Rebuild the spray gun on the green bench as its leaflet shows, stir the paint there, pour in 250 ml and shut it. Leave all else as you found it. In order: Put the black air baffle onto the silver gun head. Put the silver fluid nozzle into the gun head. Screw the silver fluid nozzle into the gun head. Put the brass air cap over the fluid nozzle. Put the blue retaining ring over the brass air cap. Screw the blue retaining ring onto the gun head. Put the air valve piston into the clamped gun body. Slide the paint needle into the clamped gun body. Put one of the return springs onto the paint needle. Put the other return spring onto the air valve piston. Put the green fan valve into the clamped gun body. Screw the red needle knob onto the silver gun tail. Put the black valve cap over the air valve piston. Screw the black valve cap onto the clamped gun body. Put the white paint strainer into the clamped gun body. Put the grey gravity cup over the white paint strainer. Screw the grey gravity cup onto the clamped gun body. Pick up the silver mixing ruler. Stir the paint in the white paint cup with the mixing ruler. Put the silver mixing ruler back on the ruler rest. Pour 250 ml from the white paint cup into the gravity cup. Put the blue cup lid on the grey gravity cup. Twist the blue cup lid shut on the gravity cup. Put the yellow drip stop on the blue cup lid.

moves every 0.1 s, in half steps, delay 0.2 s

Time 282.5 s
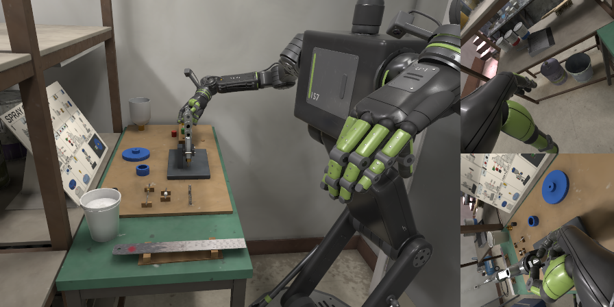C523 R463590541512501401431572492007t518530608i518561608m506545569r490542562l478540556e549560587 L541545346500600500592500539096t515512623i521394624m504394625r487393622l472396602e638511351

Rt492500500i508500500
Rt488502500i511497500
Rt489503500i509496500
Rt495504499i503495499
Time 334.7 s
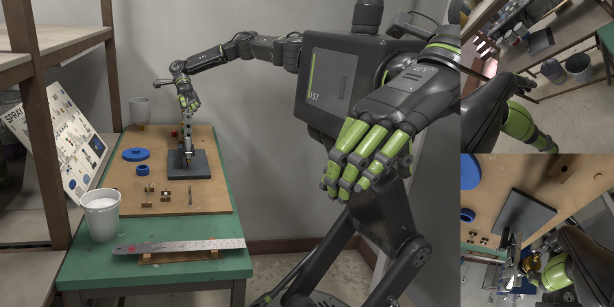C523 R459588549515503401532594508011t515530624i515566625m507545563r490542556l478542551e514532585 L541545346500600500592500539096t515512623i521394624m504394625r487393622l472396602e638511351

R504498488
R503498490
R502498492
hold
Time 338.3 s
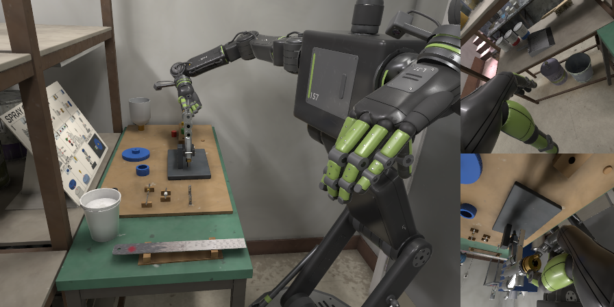C523 R460588546515501401532595505011t515530624i515566625m507545563r490542556l478542551e515532585 L541545346500600500592500539096t515512623i521394624m504394625r487393622l472396602e638511351

R500498496
R502498496
R503498495
hold
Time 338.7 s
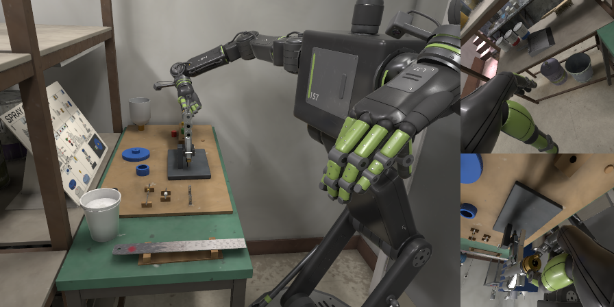C523 R460588546515501401532595505011t515530624i515566625m507545563r490542556l478542551e515532585 L541545346500600500592500539096t515512623i521394624m504394625r487393622l472396602e638511351

R501498494
hold
R501498498
hold
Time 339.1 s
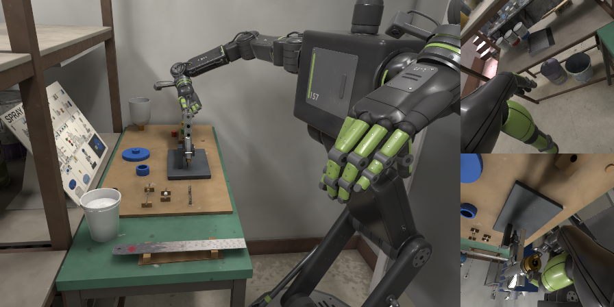C523 R460588545514501401532595505011t515530624i515566625m507545563r490542556l478542551e515532585 L541545346500600500592500539096t515512623i521394624m504394625r487393622l472396602e638511351

hold
hold
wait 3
R502496496t503529488i505471488r500501500
Rt503531487i506469487
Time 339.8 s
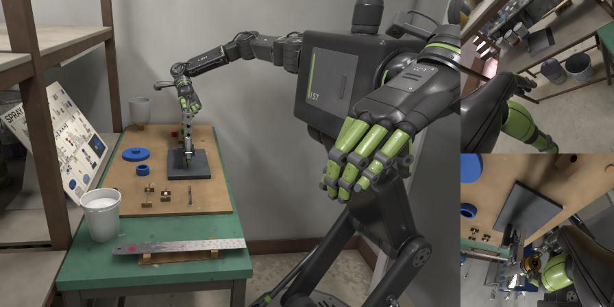C523 R460588545515501401532595505011t515530624i515566625m507545563r490542556l478542551e515532585 L541545346500600500592500539096t515512623i521394624m504394625r487393622l472396602e638511351

R501496494t504532486i505468486
hold
hold
R502496492
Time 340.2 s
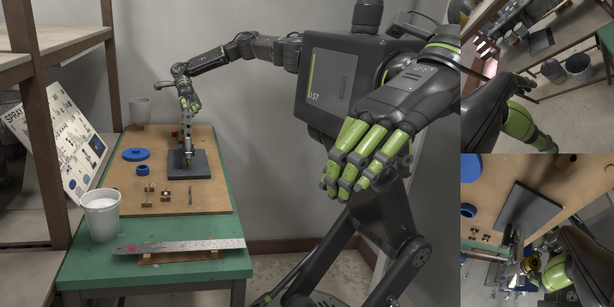C523 R460588545514501401532595505010t514530624i515565624m507545563r490543556l478542551e515532585 L541545346500600500592500539096t515512623i521394624m504394625r487393622l472396602e638511351

hold
R503498490
hold
R503496490
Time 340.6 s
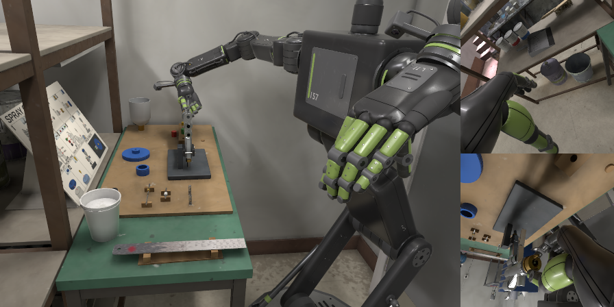C523 R460588545514501401532595506010t514530624i515565624m507545563r490543556l478542551e515532585 L541545347500600500592500539096t515512623i521394624m504394625r487393622l472396602e638511351

hold
R504496488
hold
R502496487
R503496486
hold
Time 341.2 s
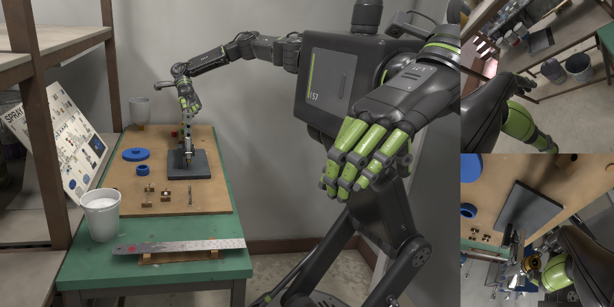C523 R460588545514501401532595506010t515531624i515566624m507545563r490543556l478542551e516532585 L541545347500600500592500539096t515512623i521394624m504394625r487393622l472396602e638511351

hold
R504496484
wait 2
R503496490t503523492i504477492
R501496498t501507498i501493498
R499498515t500499500i500501500
R493500537502498501500t500497500i500503500
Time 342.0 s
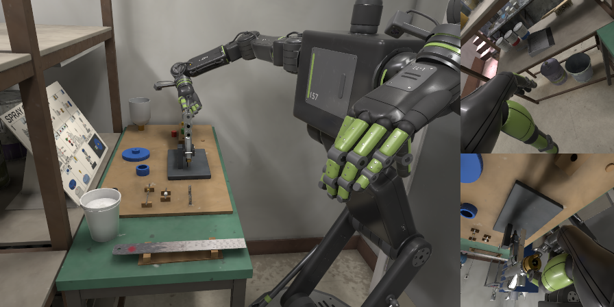C523 R460588545514501401532595506010t515530624i515566625m507545563r490543556l478542551e516532586 L541545347500600500592500539096t515512623i521394624m504394625r487393622l472396602e638511351

R482506563512498504500t500493500i500504500m500500501
R471512573524496510500t500482500i500514500m500499505r500498504l500499501
R455520560539492517500t500485500i500511500m500499506r500499503l501498505
R439526537550488520500t500491500i500507500m500500506r500498507l500498504
